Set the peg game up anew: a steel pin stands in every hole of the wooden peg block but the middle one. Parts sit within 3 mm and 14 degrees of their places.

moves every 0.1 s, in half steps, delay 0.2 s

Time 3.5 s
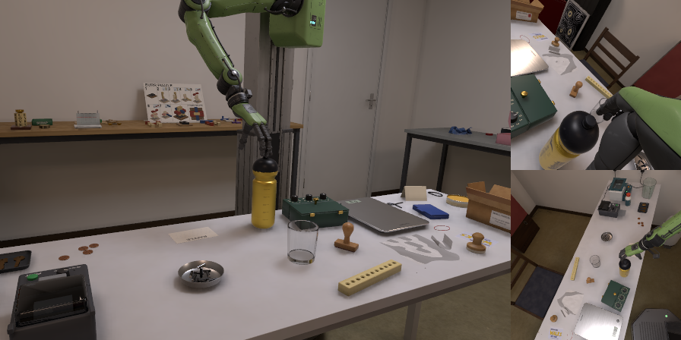C514 R503553538500600500570500429096t515488623i521606624m504606625r487607622e451447583

hold
R507490492502498497500
R517474477507494492500
R521462470515488485500
R517456477528482479500
R502452492536478477500
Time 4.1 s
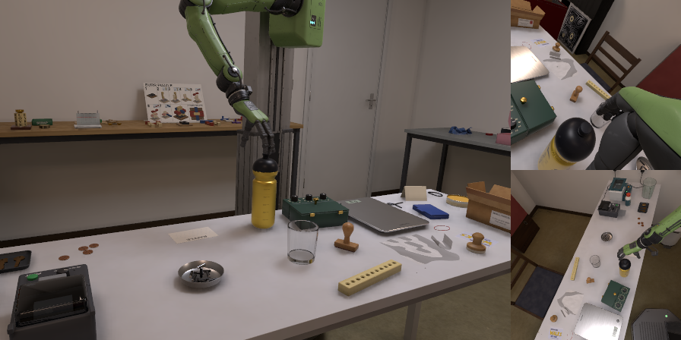C514 R505549535504600504573499431096t515488623i521606624m504606625r487607622e452445580

R485446506540474477500
R478446515537476479500
R479452518530482483500
R487468516520488488500
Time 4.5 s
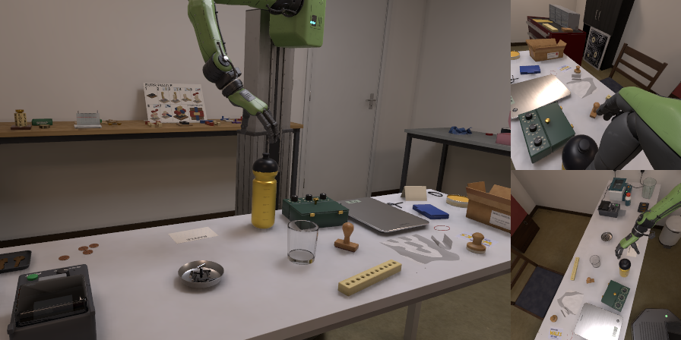C514 R505538535517593531583503445096t515488623i521606624m504606625r487607622e459436570

R495486509
hold
hold
R500500500
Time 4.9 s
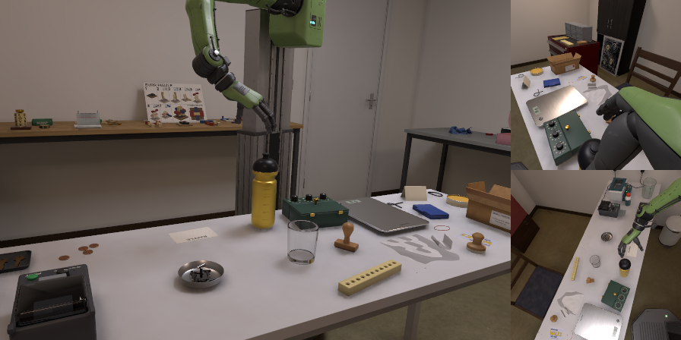C514 R503533537521588543587503451096t515488623i521606624m504606625r487607622e461434568

hold
R500502500
R500506500e500508500
R502508501e500510500
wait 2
R500500500
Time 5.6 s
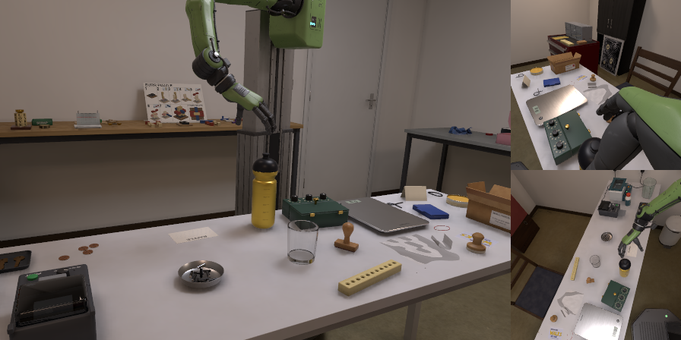C514 R503534538521588543587503451096t515488623i521606624m504606625r487607622e461435568

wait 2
B500500499
B500500495
B500500488
B500500479
B500500470
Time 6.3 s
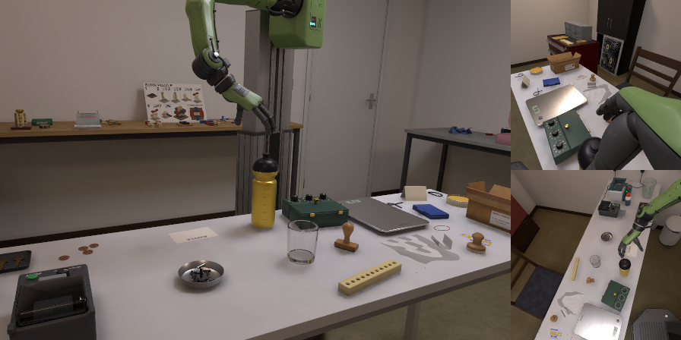C514 R502534538521588543587503451096t515488623i521606624m504606625r487607622e460435568

R497500501 B500500463
B500500456
B500500450
B500500444
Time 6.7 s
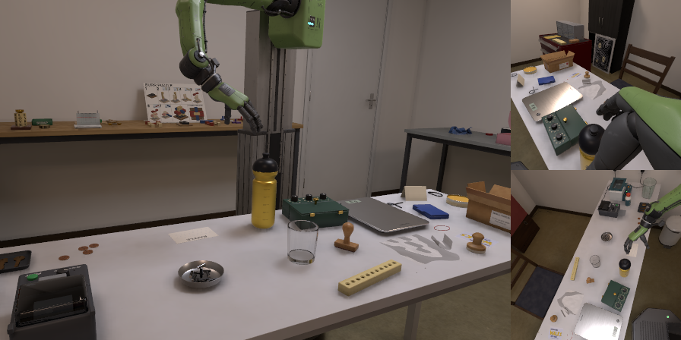C514 R491534541525588541583503444096t515488623i521606624m504606625r487607622e452435575

R499500502 B500500438
B500500433
B500500428
B500500425
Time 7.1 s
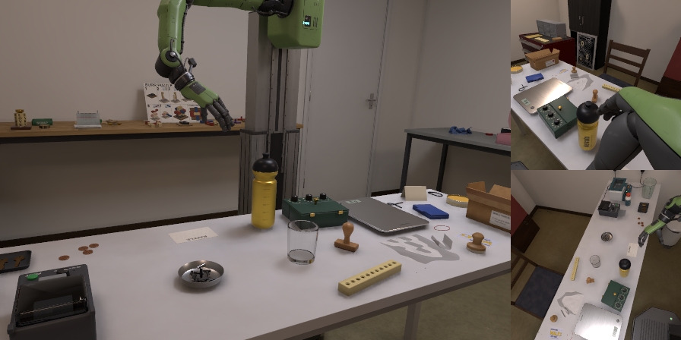C514 R470534550531588537572503431096t515488623i521606624m504606625r487607622e437435590

B500500421
B500500419
B500500417
R500500500 B500500416
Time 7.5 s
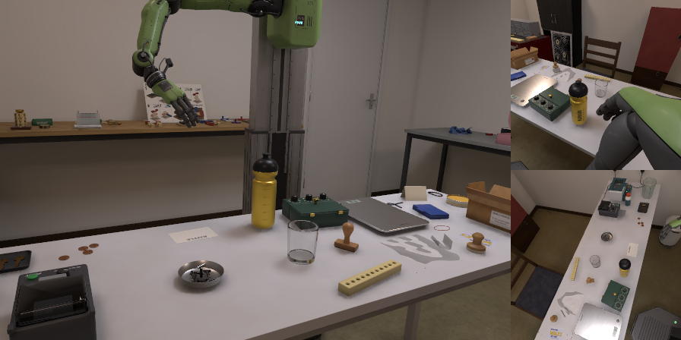C514 R444534568538588529555503417096t515488623i521606624m504606625r487607622e421435615

B500500416
B500500416
B500500417
B500500420
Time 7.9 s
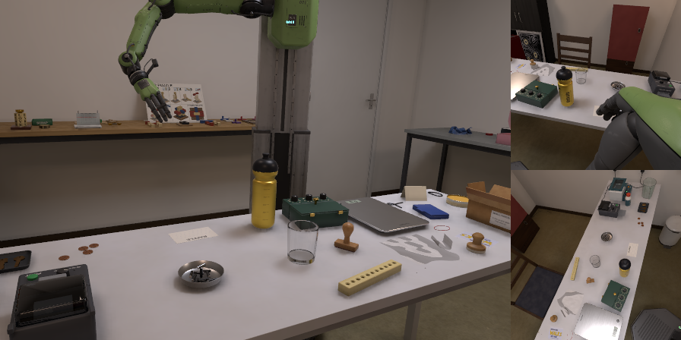C514 R421534594544588518533503406096t515488623i521606624m504606625r487607622e411435645

B500500423
B500500427
B500500431
B500500436
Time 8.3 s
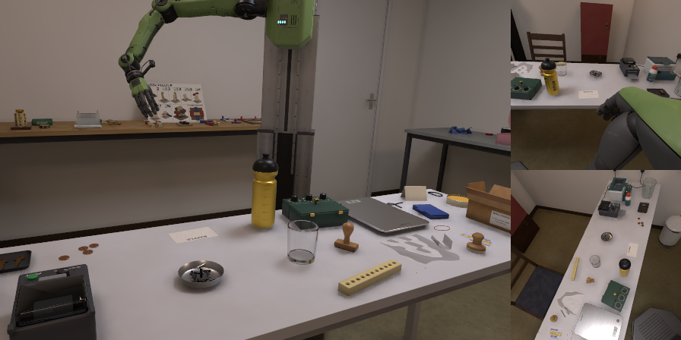C514 R406534624547588507509503400096t515488623i521606624m504606625r487607622e408435676

B500500441
R501500498 B500500447
B500500454
B500500461
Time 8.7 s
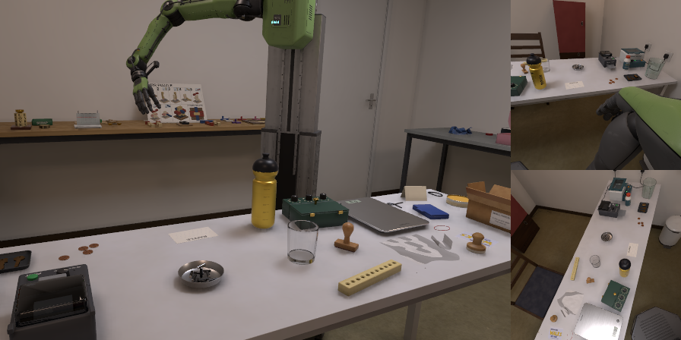C514 R399534651548588497489503401096t515488623i521606624m504606625r487607622e411435701

R502500497 B500500469
B500500476
B500500484
R499498497 B500500492
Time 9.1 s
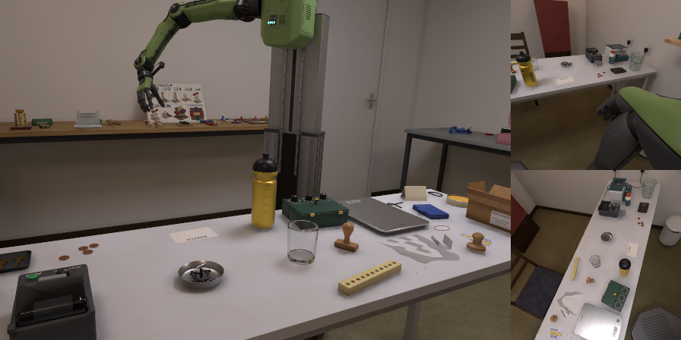C514 R398534668547588492477503403096t515488623i521606624m504606625r487607622e416435716

B502500501
B507500510
B514500521
R499502493 B522501531
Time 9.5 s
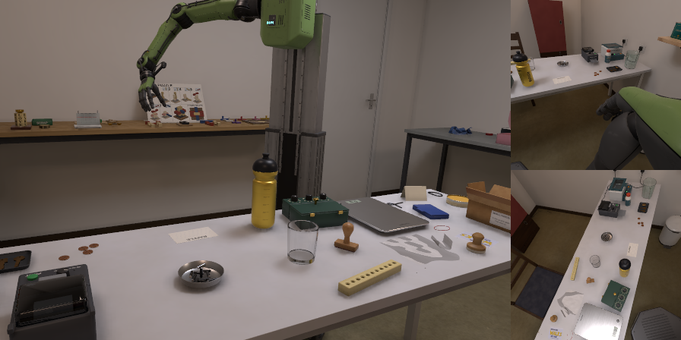C514 R398534671547588490475503403096t515488623i521606624m504606625r487607622e417435720

B529501541
B535502548
B541502556
B546503563
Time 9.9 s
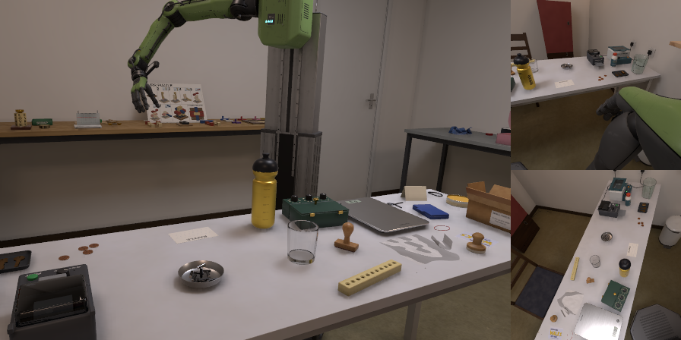C514 R394534652548588494483503402096t515488623i521606624m504606625r487607622e409435702

R502498497 B549503568
B553504573
B556504576
R502500497 B557504579
